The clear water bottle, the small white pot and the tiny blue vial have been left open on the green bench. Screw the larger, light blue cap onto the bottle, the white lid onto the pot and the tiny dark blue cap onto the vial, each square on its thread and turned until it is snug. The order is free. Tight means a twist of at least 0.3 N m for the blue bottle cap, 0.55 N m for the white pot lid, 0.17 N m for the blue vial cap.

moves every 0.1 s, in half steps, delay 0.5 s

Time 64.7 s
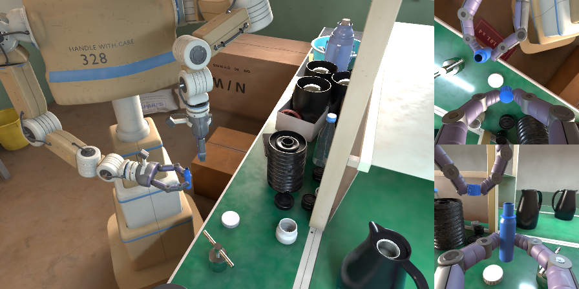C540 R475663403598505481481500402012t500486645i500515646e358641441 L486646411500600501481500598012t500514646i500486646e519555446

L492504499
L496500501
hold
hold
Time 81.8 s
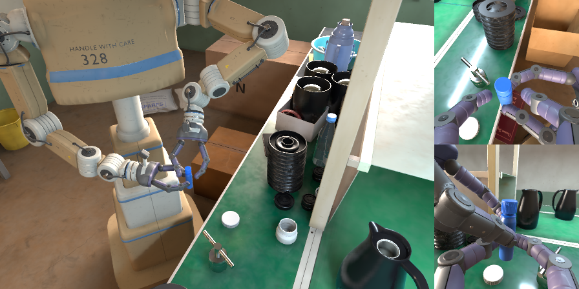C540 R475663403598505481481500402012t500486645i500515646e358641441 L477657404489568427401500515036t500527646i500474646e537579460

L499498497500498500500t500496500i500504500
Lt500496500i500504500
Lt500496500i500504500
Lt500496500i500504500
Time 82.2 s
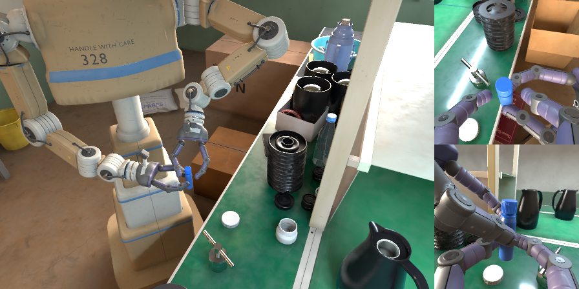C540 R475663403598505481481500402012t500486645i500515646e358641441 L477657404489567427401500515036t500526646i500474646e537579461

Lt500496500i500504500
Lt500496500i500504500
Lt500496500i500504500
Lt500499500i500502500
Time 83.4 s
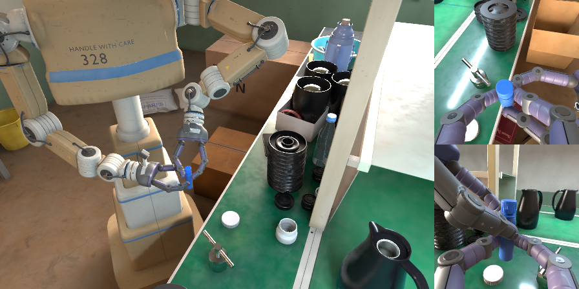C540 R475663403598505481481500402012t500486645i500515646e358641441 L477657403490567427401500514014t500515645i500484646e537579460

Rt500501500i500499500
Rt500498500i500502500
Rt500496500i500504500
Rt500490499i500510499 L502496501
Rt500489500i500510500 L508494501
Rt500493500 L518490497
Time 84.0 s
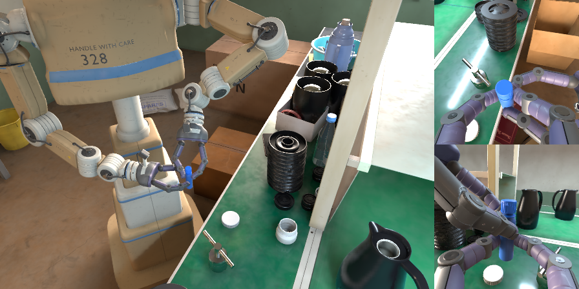C540 R475663403598505481481500402014t500485646i500515646e358641441 L477657403491567426401500513013t500515646i500485646e537580460

L529488495
L540488494500498500500
L550490495500496500500
L556500497500492500500
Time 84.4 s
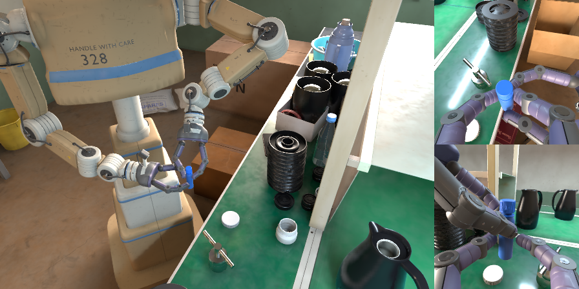C540 R475663403598505481481500402028t500477646i500522646e358641441 L478657403491567426401500513013t500515646i500484646e537580461

L559510500501486498500
L557524506501478498500
L552532509498472499500
L548542514498466499500
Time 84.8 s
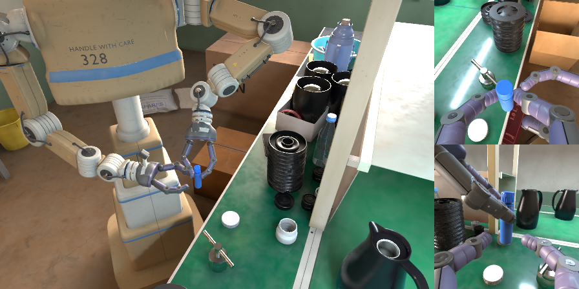C540 R475663403598505481481500402037t500473646i500527646e358641441 L487655402492567426401500511013t500515646i500484646e542576467

L547546516499462497500
L541544516501462498500
L539542515501462498500
L541540516499460497500
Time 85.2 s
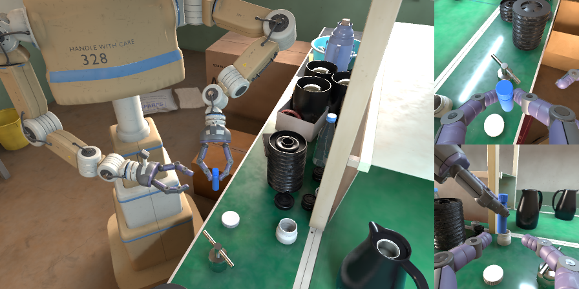C540 R475663403598505481481500402037t500473646i500527646e358641441 L499660402502567426400500497013t500515646i500484646e545579472

L541540518499460497500
L540540519501460498500
L542540520501462498500
L545542523501462498500
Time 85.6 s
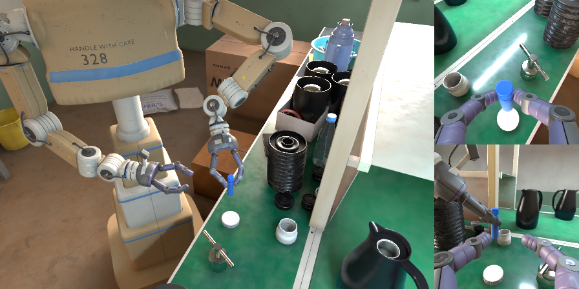C540 R475663403598505481481500402037t500473646i500527646e358641441 L510670405523567430405501470013t500515646i500484646e543588472

L544542525500462500500
L546544528500462500500
L546544528501462498500
L538542525501468498500
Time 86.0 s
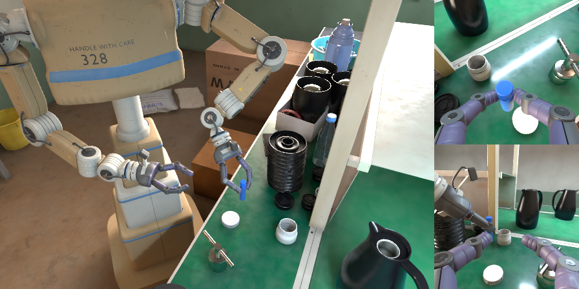C540 R475663403598505481481500402037t500473646i500527646e358641441 L519678408541567438416502446013t500515646i500484646e541597474

L531538521499474497500
L522534516498480499500
L515530511500486500500
L508526509500492500500
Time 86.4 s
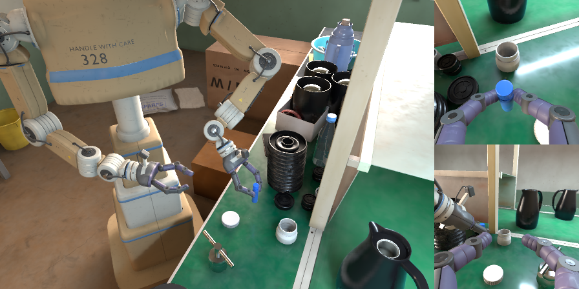C540 R475663403598505481481500402037t500473646i500527646e358641441 L529688414557567452434502425013t500515645i500484646e537608479

L503520503
L497516501
L497512501
L497506501
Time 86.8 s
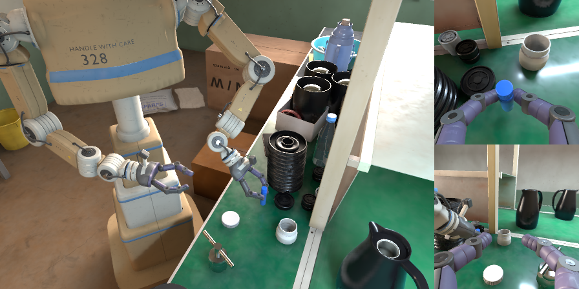C540 R475663403598505481481500402037t500473646i500527646e358641441 L536697418565566463449502414013t500515645i500484646e532615481

L497502501
hold
hold
hold
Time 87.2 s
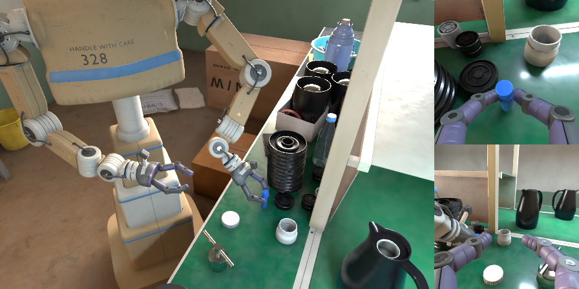C540 R475663403598505481481500402037t500473646i500527646e358641441 L537702419566566465451503413013t500515645i500484646e530617480

hold
R496498501
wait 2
R497496501
hold
Rt500493500i500506500 Lt500491497i500514495
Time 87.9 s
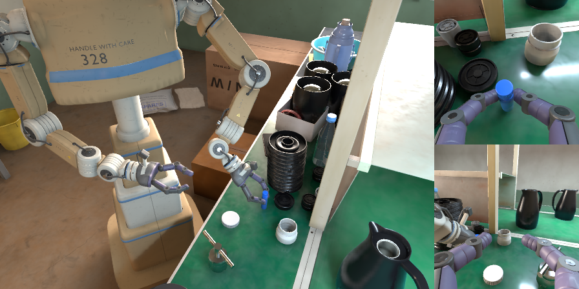C540 R475663403598505481481500402037t500473646i500527646e358641441 L537702419566566464451503413013t500514645i500484646e529618479

Rt500481500i500518500 L497498501500498500500t500497499i500505499
Rt500482500i500518500 Lt500501500i500499500
Lt500503500i500497500
Ri500506500 Lt500505500i500496500
L495494503t500518500i500483500
L492488504t500528500i500473500
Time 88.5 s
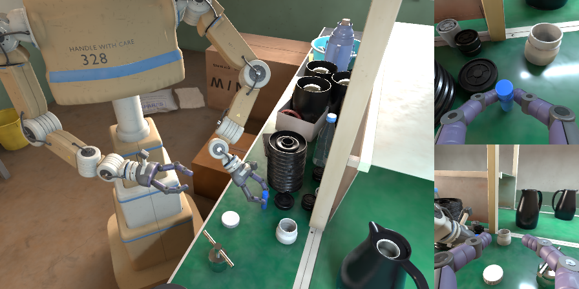C540 R475663403598505481481500402040t500471646i500528646e358641441 L537702419566566464451503413013t500515646i500484646e529618479

L490480505t500524500i500476500
L485472506
L482464509
L484462510502502501500
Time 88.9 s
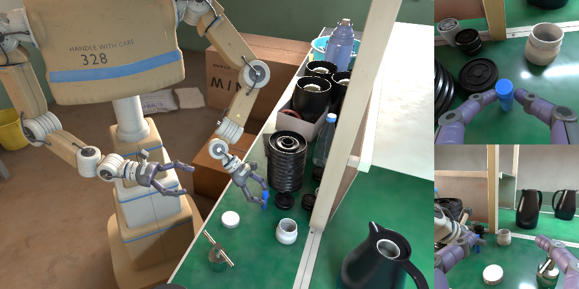C540 R475663403598505481481500402075t500454646i500545646e358641441 L537703419566566465451503413020t500518646i500481646e529618479

L489464503502506501500
L497468495501510503500
L506476481501510504500
L514482469501510504500
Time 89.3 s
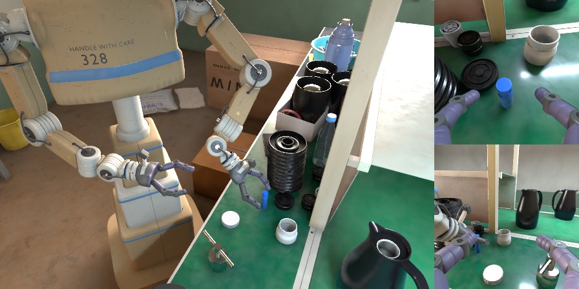C540 R475663403598505481481500402076t500453646i500546647e358641441 L535698420566566465451502413075t500546646i500455647e531617481

L521492454503508505500e498502499
L527500444502508507500e490506492
L526506441502506507500
L524506440502504507500
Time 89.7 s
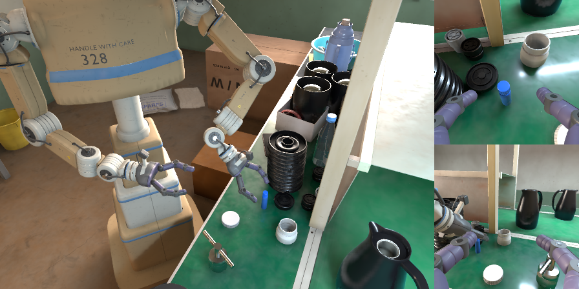C540 R475663403598505481481500402076t500453646i500546647e358641441 L534692419563568462447502415076t500547646i500454647e534614483

L517504449503502505500
L509500459501500504500e483494461
L503498472501498503500
L502496482
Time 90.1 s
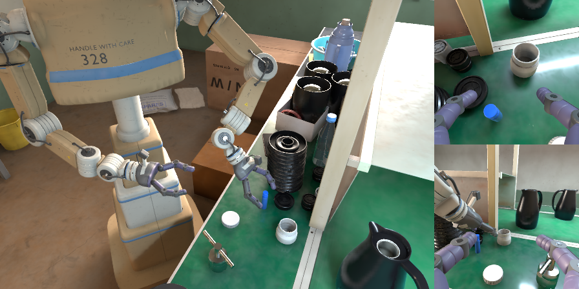C540 R475663403598505481481500402076t500453646i500546647e358641441 L538691411558571460443502418076t500547646i500454647e534614483

hold
L498496499
hold
hold
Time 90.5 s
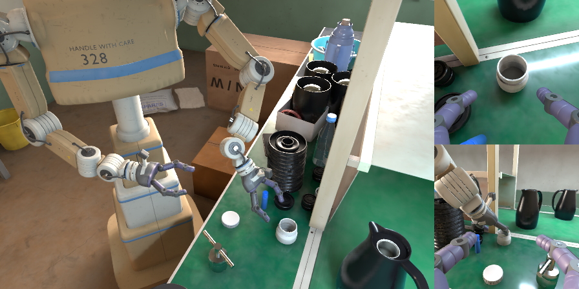C540 R475663403598505481481500402076t500453646i500546647e358641441 L542693399555574461441500419076t500547646i500454647e530614476

L500502500
L503508497
L509518492
L515526488
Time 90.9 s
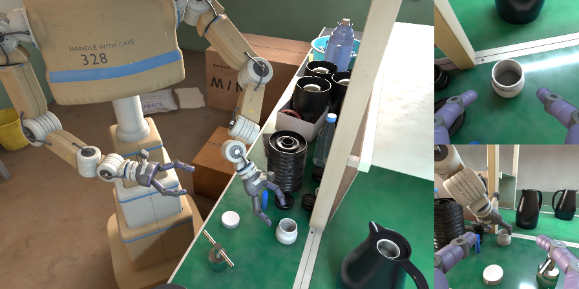C540 R475663403598505481481500402076t500453646i500546647e358641441 L543693397555574461442501419076t500547646i500454647e529614474

L518532485
L520536485
L520532485
L517526487
L515520488
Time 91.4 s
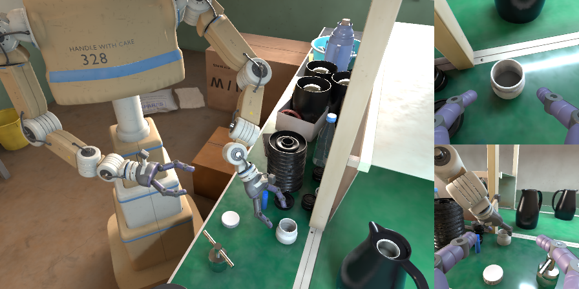C540 R475663403598505481481500402076t500453646i500546647e358641441 L544696396555574462442501419076t500547646i500454647e527614472

L513516492
L508508496
L503502499
hold
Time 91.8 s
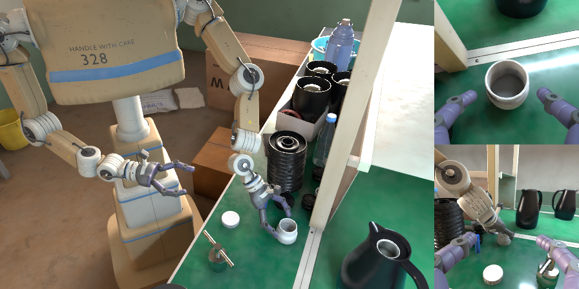C540 R475663403598505481481500402076t500453646i500546647e358641441 L549704392555574462442501418076t500547646i500454647e520616467

hold
hold
hold
hold
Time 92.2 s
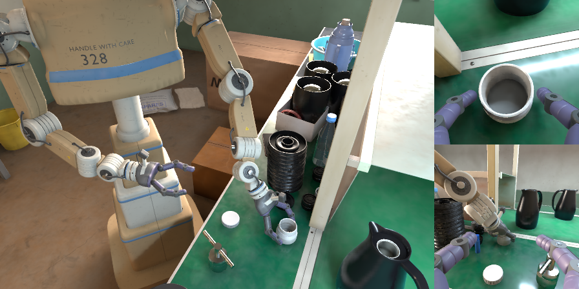C540 R475663403598505481481500402076t500453646i500546647e358641441 L552708390555574461442501419076t500547646i500454647e511618461

L497494503
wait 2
L498494506500498500500t500495500i500505500
hold
Lt500495500i500505500
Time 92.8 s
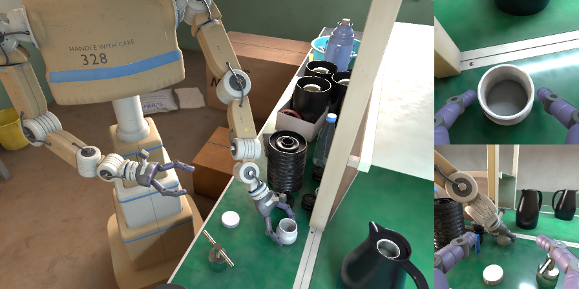C540 R475663403598505481481500402076t500453646i500546647e358641441 L552708390555574461442501419076t500547646i500454647e511618461

Lt500495500i500505500
Lt500495500i500505500
Lt500495500i500505500
Lt500499500i500501500
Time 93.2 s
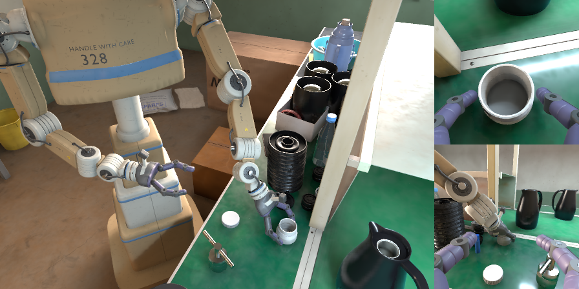C540 R475663403598505481481500402076t500453646i500546647e358641441 L552708390555574462443501418072t500544646i500456647e511618461

Lt500494499i500510499
Lt500487497i500520496
L499494504t500483496i500526494
L499490504
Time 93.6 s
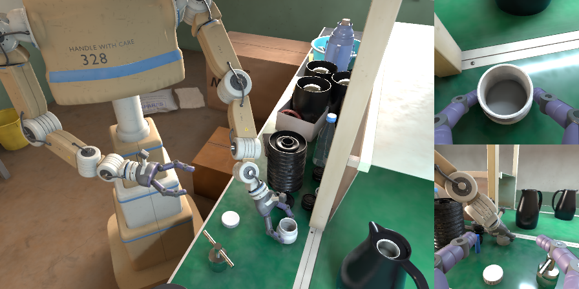C540 R475663403598505481481500402076t500453646i500546647e358641441 L552708390555574462443501418061t500539646i500461647e511618461

L497484503t500482497i500527494
L493474502
L489466503500504500500e542480514
L477456505500512500500e554474520
L466450508500518500500
L451444509499522502500
L437444513500528500500
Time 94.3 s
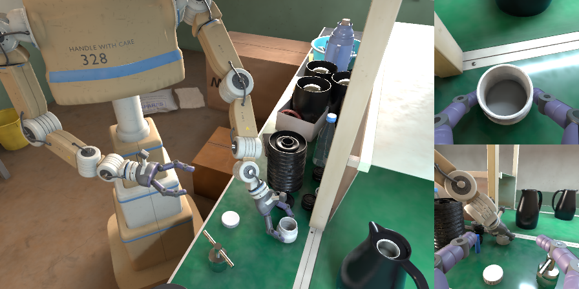C540 R475663403598505481481500402076t500453646i500546647e358641441 L552707390555574462443501418058t500537646i500462646e514617462

L426444514500534500500
L422448514500538500500
L422448514500540500500
L426450514500540500500
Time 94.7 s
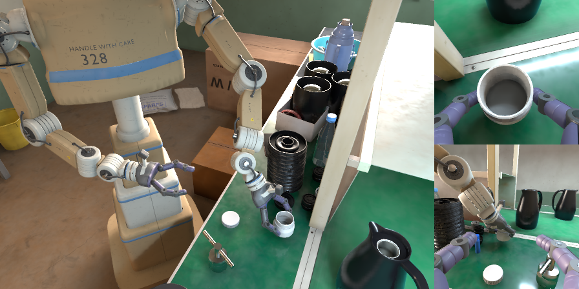C540 R475663403598505481481500402076t500453646i500546647e358641441 L548699391552574458437501423058t500537646i500463646e525613467

L430450513500540500500e528460505
L435450512500540500500e526458504
L439452512500540500500
L442450510500540500500
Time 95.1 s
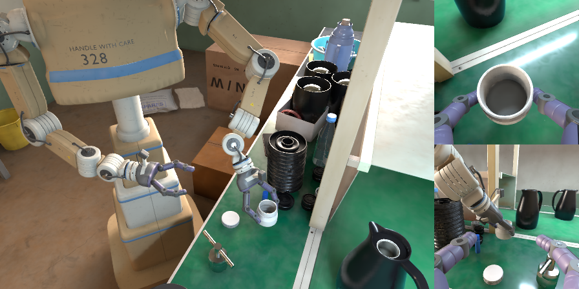C540 R475663403598505481481500402076t500453646i500546647e358641441 L533688393541574447420500440058t500537646i500463646e535606474

L444446511502540501500
L444442511502540501500
L442442510499538502500
L440442510499536502500
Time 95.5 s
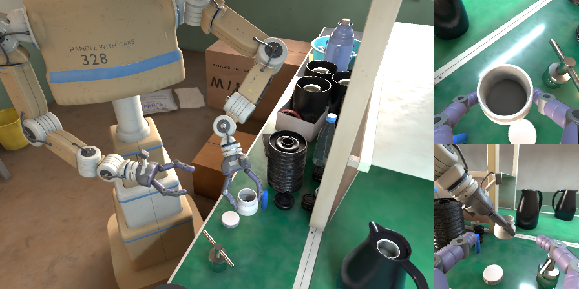C540 R475663403598505481481500402076t500453646i500546647e358641441 L517677396522574436405501468058t500537646i500463646e542597477

L442452510500530500500
L439462512500524500500
L439478512500516500500
L442492510500510500500
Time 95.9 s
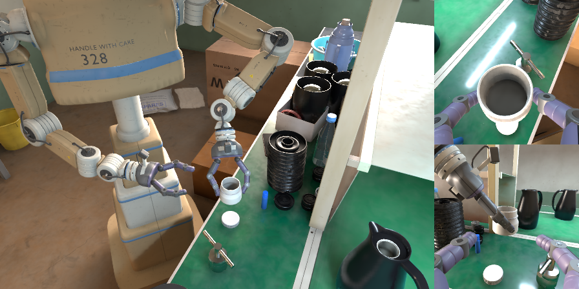C540 R475663403598505481481500402076t500453646i500546647e358641441 L506667398505574433400501493058t500537646i500463646e545592478

L446504510500506500500
L448512510
L457512509
L468508508
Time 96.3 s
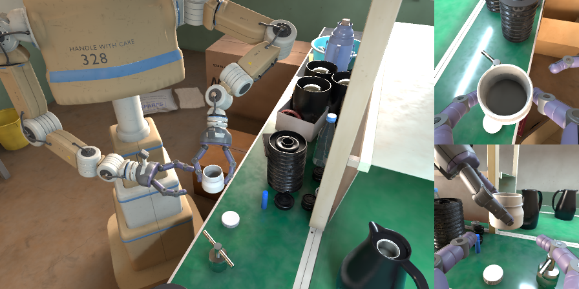C540 R475663403598505481481500402076t500453646i500546647e358641441 L493658400490574434401500516058t500537646i500463646e546587477

L477504505
L486502504
L492500504
hold
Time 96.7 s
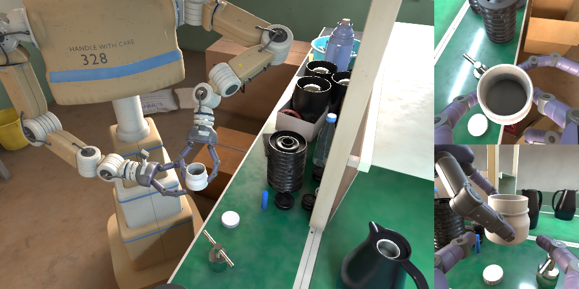C540 R475663403598505481481500402076t500453646i500546647e358641441 L481659402486574434402500521058t500537646i500463646e541590470

hold
hold
hold
hold
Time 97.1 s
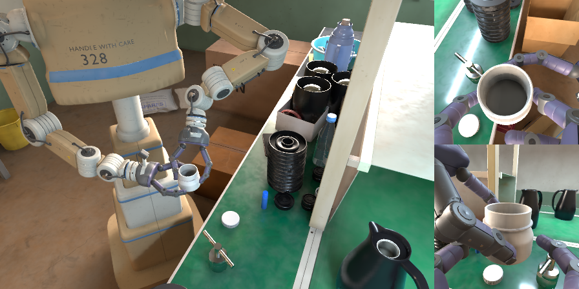C540 R475663403598505481481500402076t500453646i500546647e358641441 L477660403486574434402500521058t500537646i500463646e540592469

L498498499
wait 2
L497498501
hold
Rt500505500i500495500 Lt500479495i500531492
L495496503t500471492i500541486
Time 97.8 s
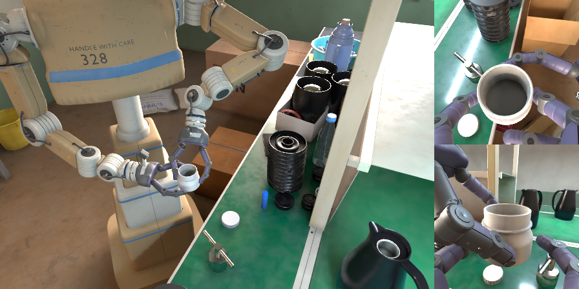C540 R475663403598505481481500402076t500453646i500546647e358641441 L477660403486574434402500521058t500537646i500463646e540592469

Rt500505500i500495500 Lt500470491i500543485
Rt500505500i500495500 L495498503i500543484
Rt500505500i500495500
Rt500505500i500495500
Rt500501500i500498500
Rt500511498i500483497
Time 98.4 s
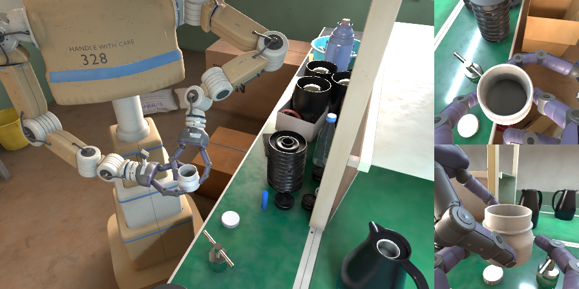C540 R475663403598505481481500402069t500457646i500543647e358641441 L477660403486574434402500521057t500537646i500463646e539592469

Rt500522495i500467491
Rt500530491i500457485
Ri500459485
Rt500531491i500457485
Ri500457484
Lt500477494i500534490
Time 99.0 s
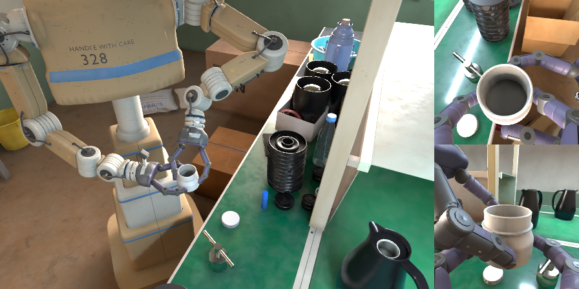C540 R475663403598505481481500402058t500462646i500537646e358641441 L476661403486574434402500521057t500536646i500463646e539592468

Lt500492499i500512499
L497496501500498500500t500501500i500499500
Lt500503500i500497500
L497496501t500504500i500495500
L499492504503500499500t500508500i500493500
L500486506t500506500i500495500
L499476510504500499500
L498466512507500498500
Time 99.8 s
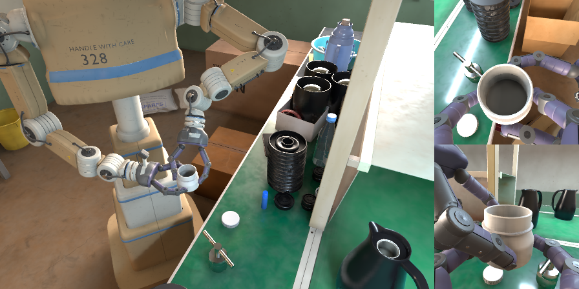C540 R475663403598505481481500402057t500463645i500537646e358641441 L476660403487574434402500520061t500539646i500461647e539592468

L499456516511500499500
L503450518515498501500
L507450517518490504500e485430468
L509456511521480507500
